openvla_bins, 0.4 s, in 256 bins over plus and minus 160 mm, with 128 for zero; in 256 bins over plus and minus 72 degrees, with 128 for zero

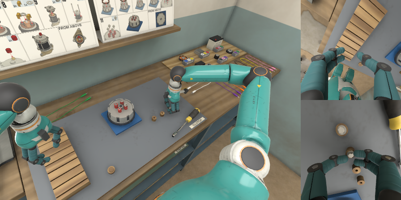R 102 48 877, -8 69 72, 39 69 -61, 11, tips 0 -15 129, 12 14 131, -12 13 131. L -317 159 509, -9 68 72, 39 -65 66, 30, tips 0 24 145, 12 -23 147, -12 -23 147. Base. Camera 692, 9 -68 -73

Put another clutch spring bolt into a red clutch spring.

128 128 128 128 128 128 0 128 130 128 128 124 128 128 124 128 128 128 128 128 128 128 60 128 128 128 128 128 128 128 128 128 128 128 128
